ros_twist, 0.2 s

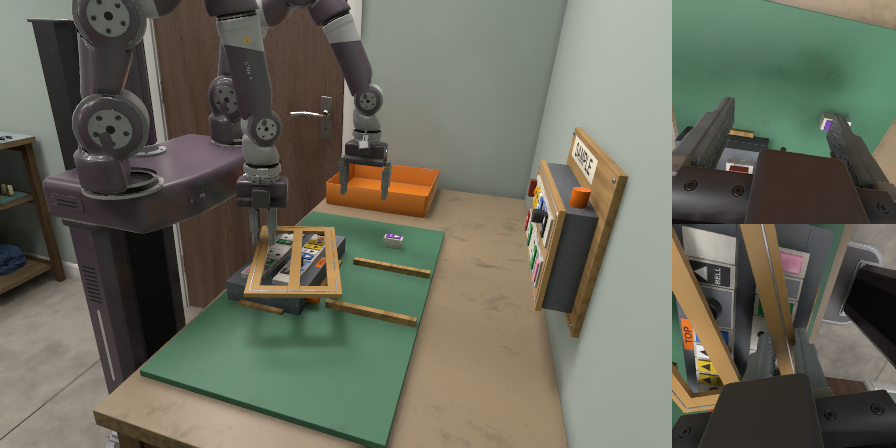R 247 -41 104, -1 -2 -100, -93 -37 2, 22. L 376 246 128, 0 0 -100, 100 0 0, 94. Base. Camera 630 -747 481, -28 87 -40, 95 32 3

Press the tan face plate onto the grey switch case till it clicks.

right_twist: {linear: {x: -0.048, y: 0.242, z: -0.013}, angular: {x: 0.01, y: -0.04, z: -0.95}}
right_gripper: {position: 0.000}
left_twist: {linear: {x: 0.000, y: 0.000, z: 0.000}, angular: {x: 0.00, y: 0.00, z: 0.00}}
left_gripper: {position: 0.094}
cmd_vel: {linear: {x: 0.000, y: 0.000}, angular: {z: 0.00}}
